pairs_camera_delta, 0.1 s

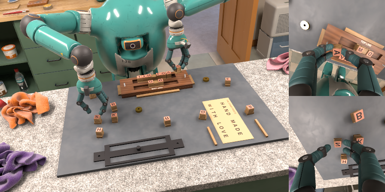R -189 53 1084, 8 80 60, 100 -4 -8, 30, tips 0 -24 145, 12 24 147, -12 23 147. L 146 -131 1237, 10 85 52, -88 32 -36, 17, tips 0 18 145, 12 -16 146, -12 -17 146. Base. Camera 1605, -9 -80 -60

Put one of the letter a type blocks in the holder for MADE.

R: position x=+1 y=+0 z=+0 rotation rx=+0.0 ry=-0.1 rz=-0.1 grip=+1 thumb thumb_x=+0 thumb_y=+1 thumb_z=+0 index index_x=+0 index_y=+0 index_z=+0 middle middle_x=+0 middle_y=+0 middle_z=+0 | L: position x=-15 y=+6 z=-6 rotation rx=-3.0 ry=-19.9 rz=-11.9 grip=-15 thumb thumb_x=+0 thumb_y=-8 thumb_z=-3 index index_x=+0 index_y=+7 index_z=-2 middle middle_x=+0 middle_y=+7 middle_z=-2 | base forward=+0 left=+0 turn_left=+0.0
